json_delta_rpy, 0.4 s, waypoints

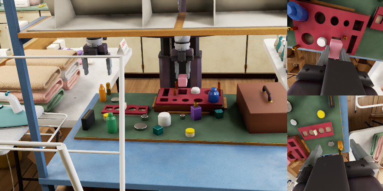R 470 -309 193, 0 0 -100, 0 -100 0, 94. L 358 50 132, 10 1 -99, -1 -100 -1, 37. Base. Camera 1955 171 750, -90 -17 -40, -16 98 -6

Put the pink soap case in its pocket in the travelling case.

{"right": {"position": {"x": 0.7, "y": 0.2, "z": -0.3}}, "left": {"position": {"x": -1.9, "y": -0.9, "z": -26.0}, "rotation": {"roll": -0.3, "pitch": 0.1, "yaw": 0.3}, "grip": 0.29}, "base": {"forward": -0.2, "left": 0.0, "turn_left": 0.0}}
